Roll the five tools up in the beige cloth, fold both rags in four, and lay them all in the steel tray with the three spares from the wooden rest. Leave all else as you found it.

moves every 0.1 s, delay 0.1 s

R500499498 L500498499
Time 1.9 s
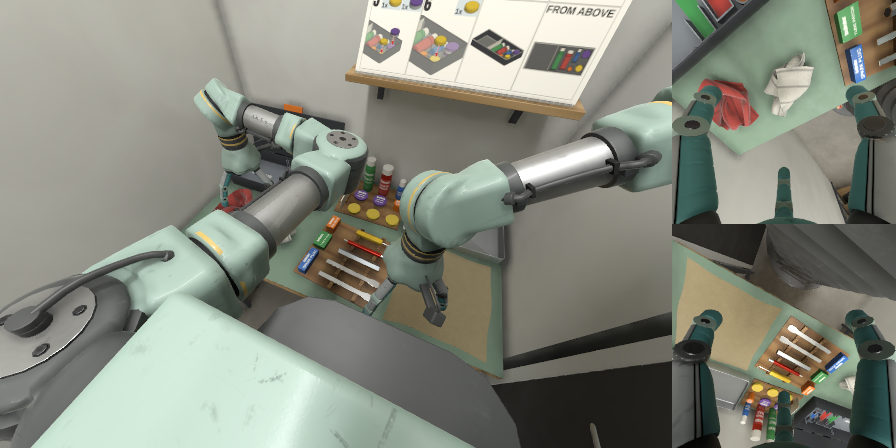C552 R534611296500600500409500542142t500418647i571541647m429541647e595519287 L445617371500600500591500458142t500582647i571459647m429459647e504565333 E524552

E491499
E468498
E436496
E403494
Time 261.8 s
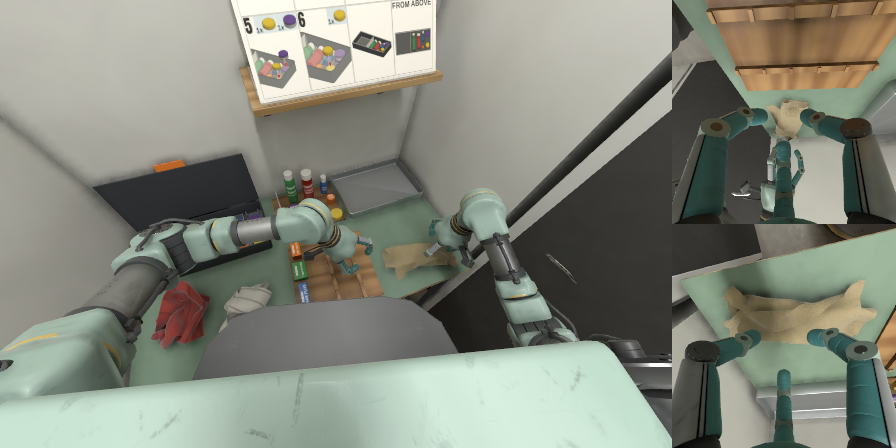C556 R575657338498598518406491534060t500462647i533519646m467519647e596624263 L512648324549587511439525575044t500530647i526485647m474485647e415599300 E495555

hold
hold
hold
R508498499t500508500i493496500m504498500 L515504501t500498499i497501499m503502499
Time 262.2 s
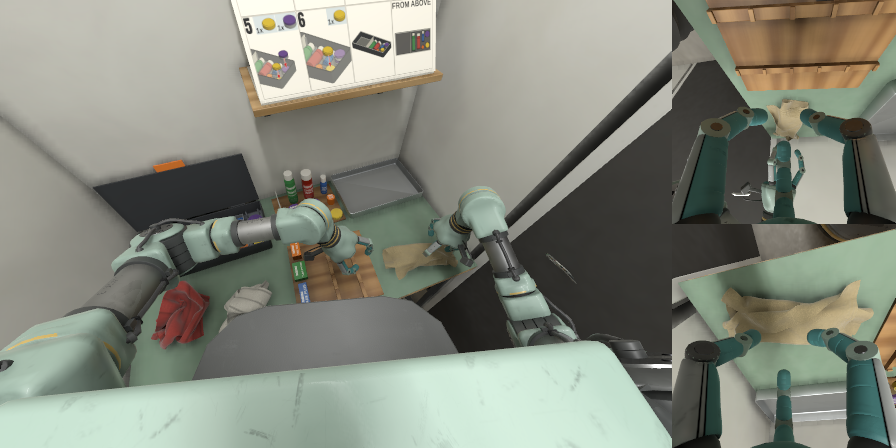C555 R575657338497599517406492534060t500462647i533519646m467519647e596624265 L513648323549587511439525575044t500530647i526485647m474485647e415599300 E495555

R517499500t500510500i491495500 L530510504t500491497i489506496m511507496
R525500500t500505500i495497500m504498500 L544515506t500497499i497502499m503502499
R528501501t500504500i496498500m504497500e507497497 L548516507t500491497i489507496m511506496
R529501501i498499500m504497500e507497497 L549516506t500502502i503498502m497498502
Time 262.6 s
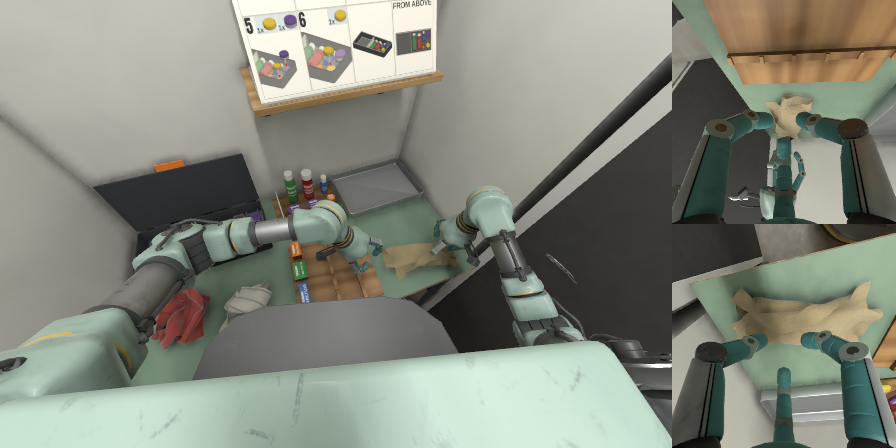C556 R582658339497599517406491534046t500470647i526515646m471517647e599622264 L525652326549587510439525575030t500524645i519489644m481489645e428601302 E495555

R528500501m504497500e506497498 L549516506t500497500i495502499m505503499
R528499501t500505498i494497498m506497498e507496498 L548516506t500504502i505497503m494497503
R526499500t500501500i499500500m502499500 L548516506i504498502
R519499500 L548516506
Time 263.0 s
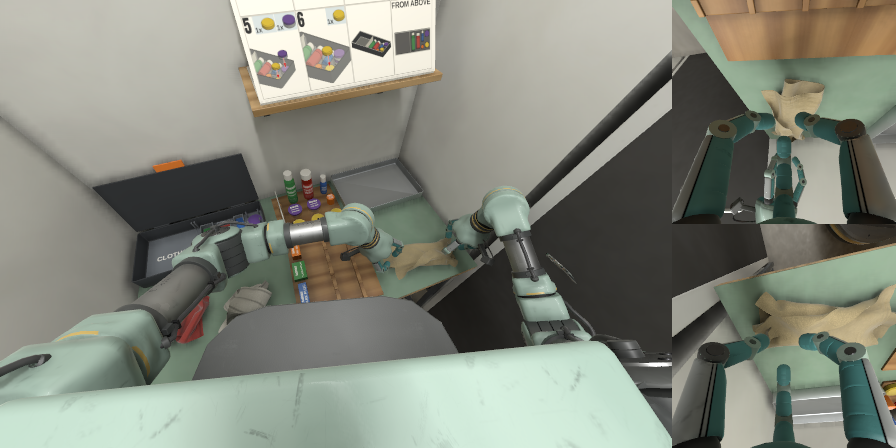C555 R593659340497598517407491535037t500474646i523513646m476513646e603623264 L542659329549587510440525576029t500524646i519489645m481489645e443605304 E495555

Rt500498501m499501501 L548516506
L548516507m499499500
L545515506
L532510504
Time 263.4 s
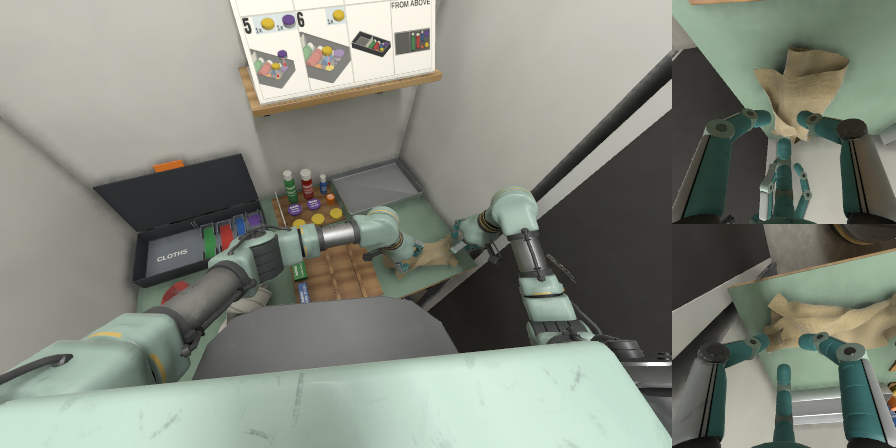C555 R597660341497599517407491535039t500472647i524514646m476514647e605622263 L558665332549587510440525576035t500525646i522487647m478487647e461605302 E495555

L517504501
hold
hold
hold
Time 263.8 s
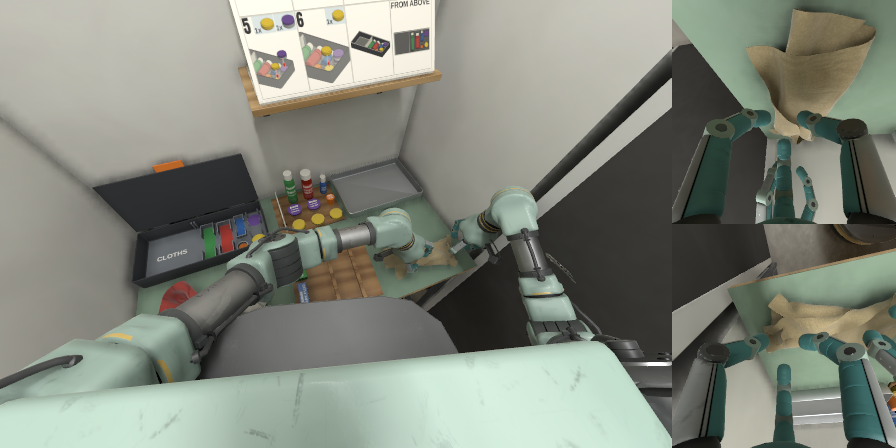C555 R597660341497598517407492535039t500472647i524514646m476514647e605622263 L564667333549587510440525576036t500525646i522487647m477487647e470604300 E495555

hold
hold
Le501494504
Le501489508
L499499499e502486510
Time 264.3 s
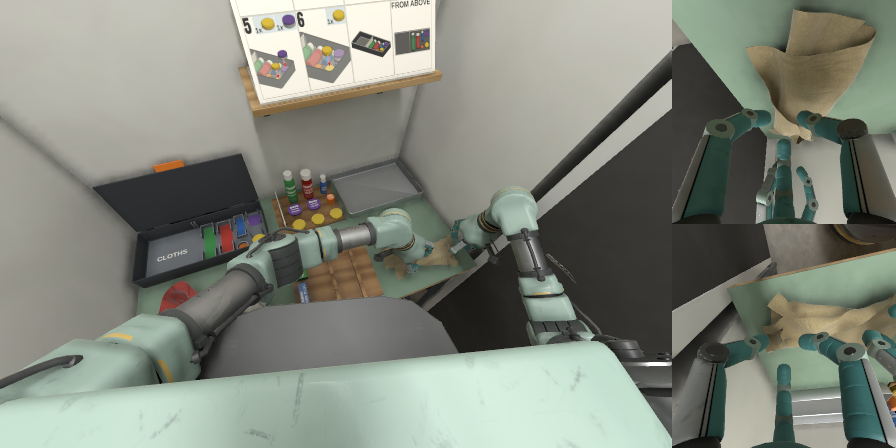C555 R597660341497598517407491535039t500472647i524514646m476514647e605622263 L564667333549587510440525576036t500525646i522487647m477487647e471603301 E495555

L501503500e507492503
L504508501e512500496
L506511501e516504491
L507512500
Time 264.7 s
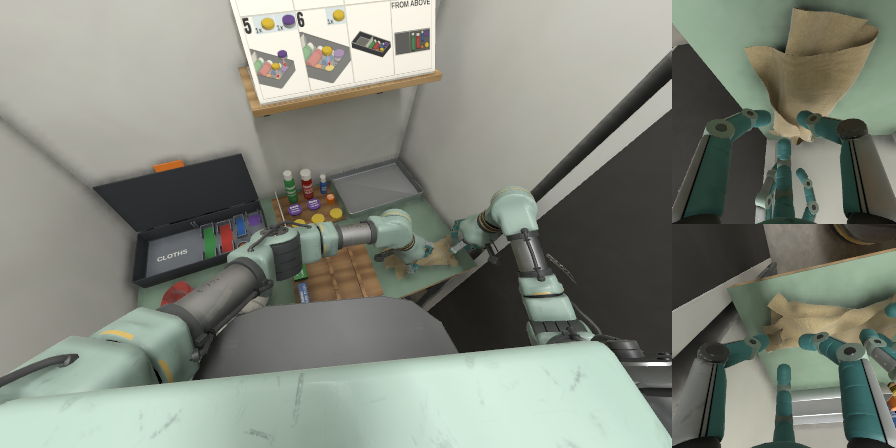C555 R597660341497598517407492535039t500472647i524514646m476514647e605622263 L565669333549587510440525576036t500525646i522487647m477487647e473602301 E495555

hold
L502504499
L500500499
Lt500497500i496502500m504502500
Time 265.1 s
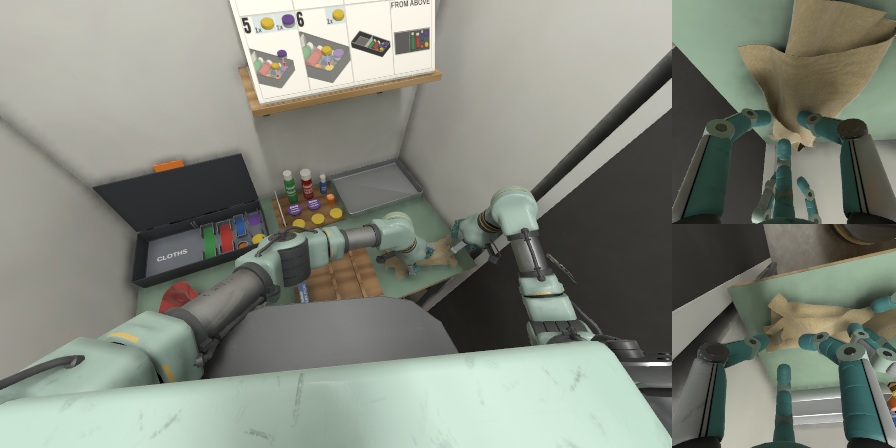C555 R597659341497598517407491535039t500472647i524514646m476514647e605622263 L567672333549587510440525576036t500525646i522487647m477487647e475603299 E495555

Lt500496500i495503500
Lt500496500m504503500
Lt500496500i495503500m505503500
Lt500496500i495503500
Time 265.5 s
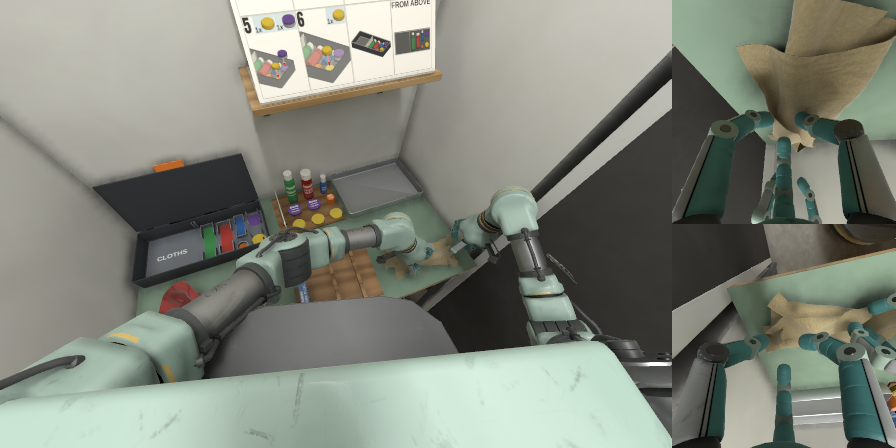C555 R597659341497598517407492535039t500472647i524514646m476514647e605622263 L567672334549587510440525576028t500522646i518489647m481489647e476603299 E495555

Lt500496500i495503500m505502500
Lt500496501i495503500m505503500
Lt500496501i495503500m505503500
Lt500495500i495503500m505503500
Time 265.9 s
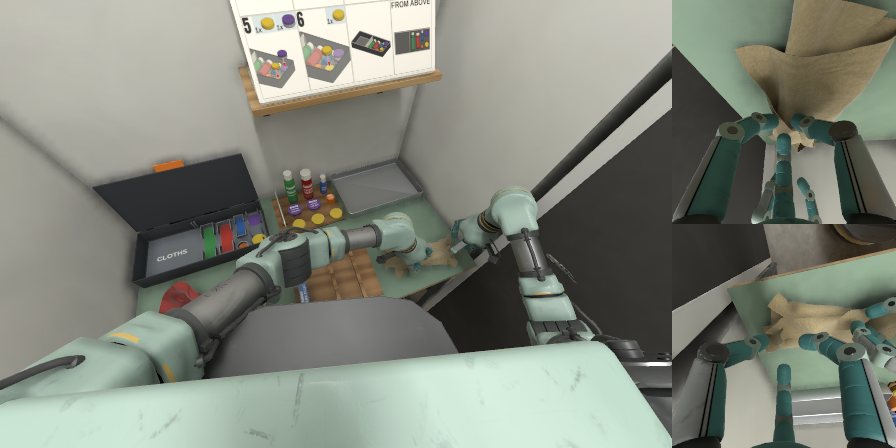C555 R597659341497598517407491535039t500472647i524514646m476514647e605622263 L567672333549587510440525576017t500517646i513492647m486492647e475603299 E495555

Lt500494500i495503500m505503500
Lt500494500i495503500m505503500
Lt500495500i494503500m505503500
Lt500494499i494503499m505503499
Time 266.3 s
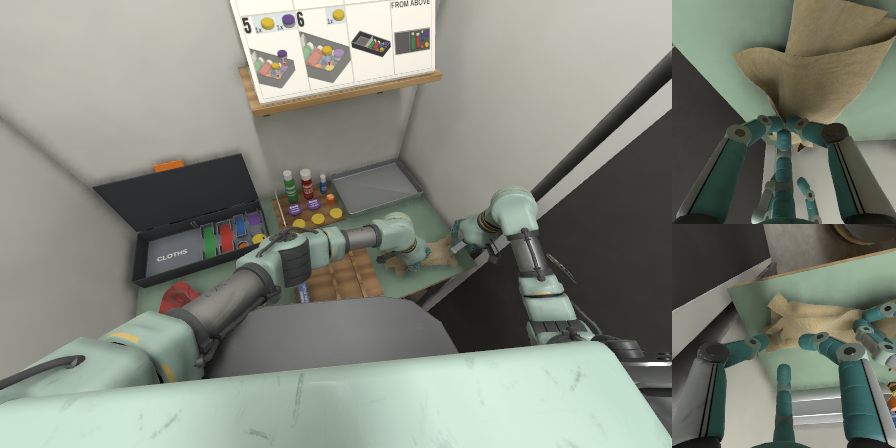C555 R597659341497598517407491535039t500472647i524514646m476514647e605622263 L567672333549587510440525576005t500511647i508495647m491495647e476603299 E495555

Lt500493499i493504499m506503499
Lt500492499m506503499
Lt500497499i496503498m506503499
Lt500490495i488508493m509505495
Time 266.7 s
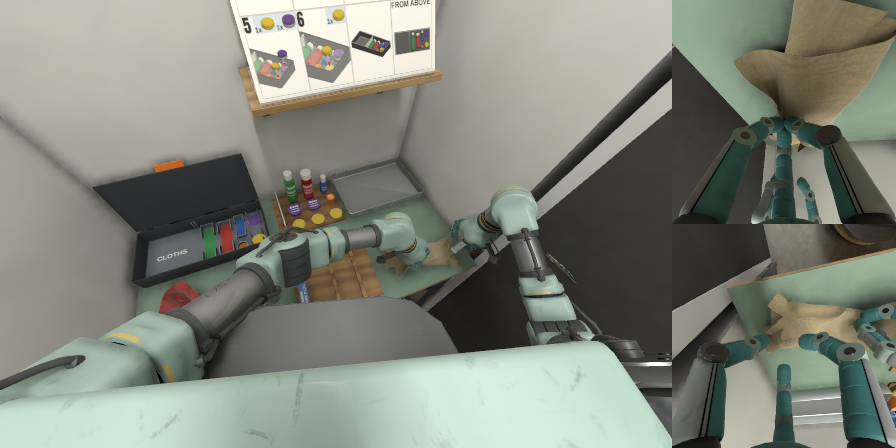C555 R597659341497598517407491535039t500472647i524514646m476514647e605622263 L567672334549587510440525576000t500509649i507495650m494497648e475603299 E495555

Lt500482490i477515484m520511486
Lt500474484i469520475m528516477
Lt500473483i467521472m528515476
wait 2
L499498498
L500499497
hold
L500500497
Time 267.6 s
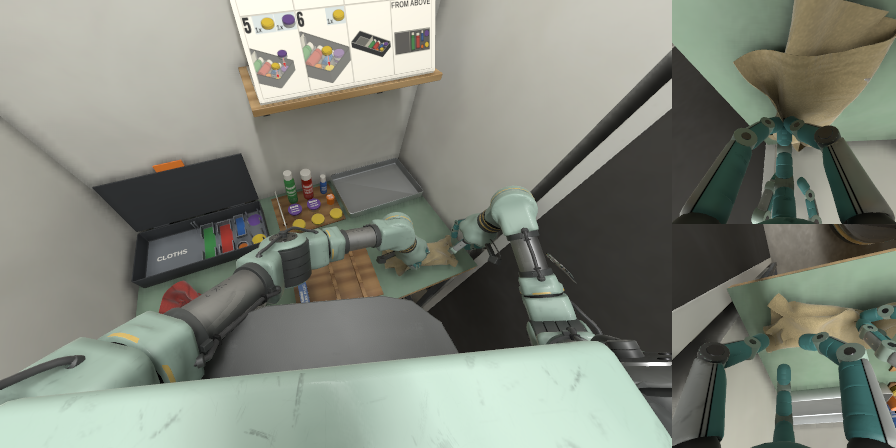C555 R597659341497598517407491535039t500472647i524514646m476514647e605622263 L567672333549587510440525576000t500508648i506495649m497499647e475603299 E495555

L500500497
L500501497
Le504497501
L499501497
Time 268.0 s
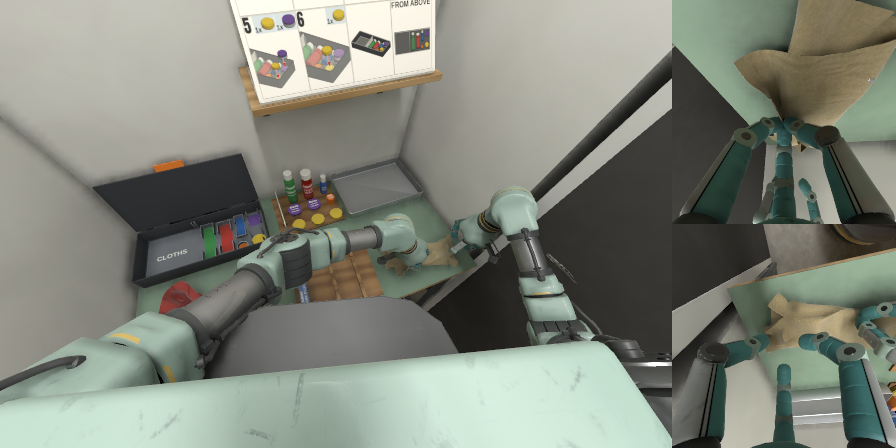C555 R597659341497598517407491535039t500472647i524514646m476514647e605622263 L567673333549587510440525576000t500508648i506495649m497499647e476603299 E495555

L499500497
L500500497
L500500497e504496501
Le504495501
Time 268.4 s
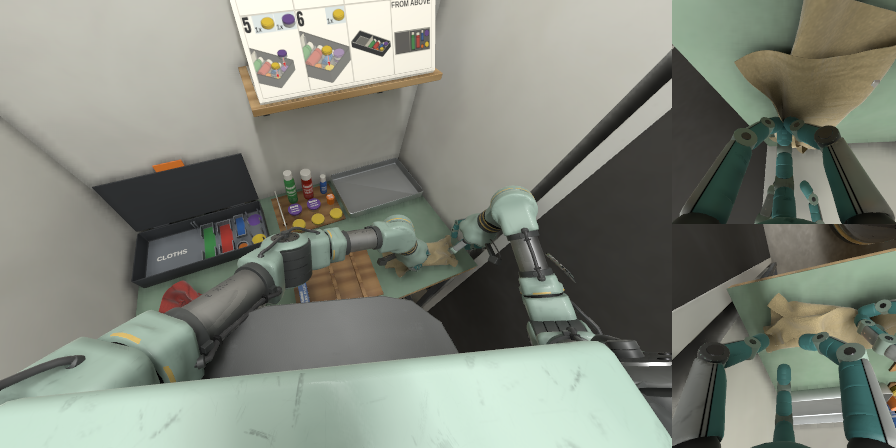C555 R597659341497598517407491535039t500472647i524514646m476514647e605622263 L567673332549587510440525576000t500508648i506495649m497499647e476602299 E495555

hold
hold
hold
hold
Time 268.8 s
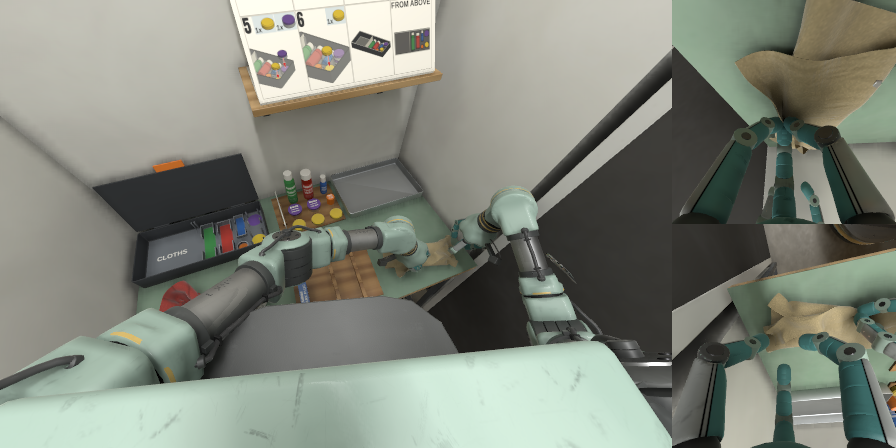C555 R597659341497598517407492535039t500472647i524514646m476514647e605622263 L568674332549587511440525576000t500508648i506495649m497499647e476601299 E495555

L498494500
L498490501
L497487504
L496485505
L496485506
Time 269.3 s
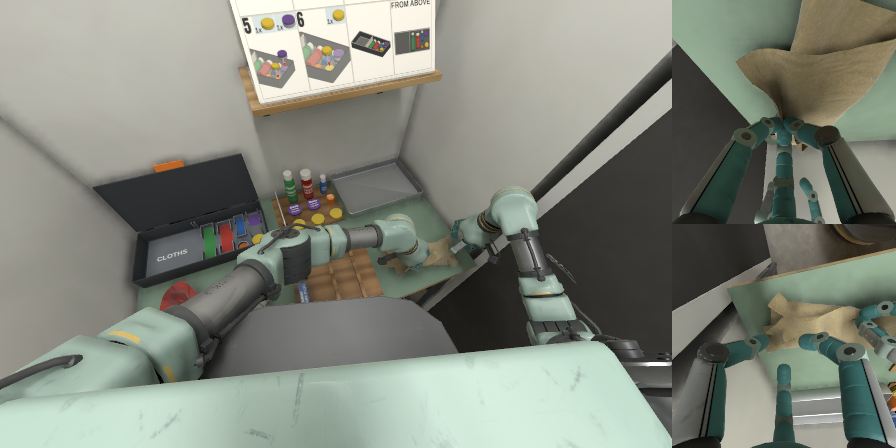C555 R597660341497598517407491535039t500472647i524514646m476514647e605622263 L567672333549587510440525576000t500508648i506495649m497499647e476601300 E495555

L496485506
L496485507
L495485508
L495485508
